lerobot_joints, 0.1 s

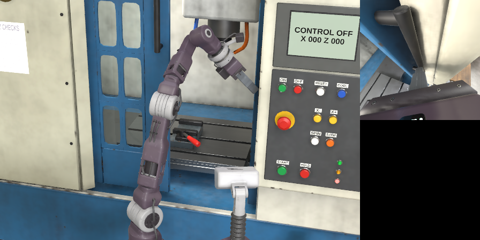R joints -3 10 38 54 -40 88 45, 534 59 1421, 66 -17 -73, -26 -97 0, 0. Camera -575 -1358 2116, 46 78 -41, 86 -51 1
{"j1.pos": -2.8, "j2.pos": 10.1, "j3.pos": 38.4, "j4.pos": 54.1, "j5.pos": -39.7, "j6.pos": 88.3, "j7.pos": 44.6, "grip.pos": 0}

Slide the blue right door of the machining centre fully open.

{"j1.pos": -1.5, "j2.pos": 11.4, "j3.pos": 37.8, "j4.pos": 52.9, "j5.pos": -39.8, "j6.pos": 86.5, "j7.pos": 42.8, "grip.pos": 0}
